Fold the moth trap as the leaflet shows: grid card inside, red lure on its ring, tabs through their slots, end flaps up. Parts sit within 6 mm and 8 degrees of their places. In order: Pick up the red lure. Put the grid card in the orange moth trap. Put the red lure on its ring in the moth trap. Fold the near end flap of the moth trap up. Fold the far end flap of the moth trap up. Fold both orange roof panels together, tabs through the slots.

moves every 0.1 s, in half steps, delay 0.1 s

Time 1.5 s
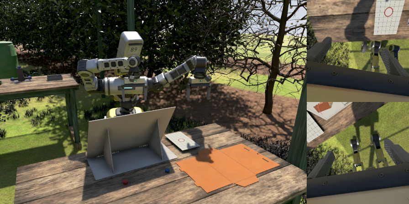C519 R473605561500600500402500482110e403562575 L564608576500600500402500481110e567565647

hold
R500496500 L500496500
R500484500e500484500 L500484500e500484500
R500468500e500466500 L500466500e500466500
R500454500e500456500 L500454500e500456500
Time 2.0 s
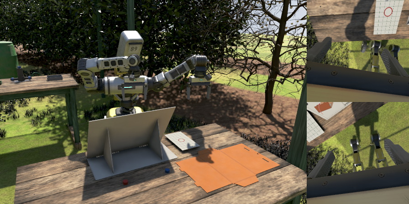C519 R473602560500600500402500482110e403561576 L565605576500600500402500481110e567563647

R500446500e503454501 L500448500e497454499
R500450500e503456501 L500450500e497454499
R500458500e500458500 L500458500e500458500
R500462500e500458500 L500462500e500460500
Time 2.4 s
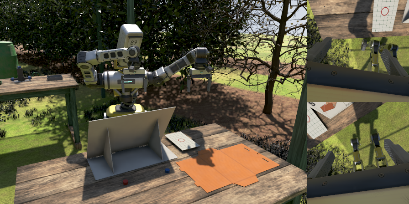C519 R473591561500600500402500482110e403551576 L564594576500600500402500482110e566553647

R500460500e500460500 L500460500e500460500
R500460500e500460500 L500460500e500460500
R500464500e499460498 L500462500e500460500
R500474500e497464497 L500474500e503464501
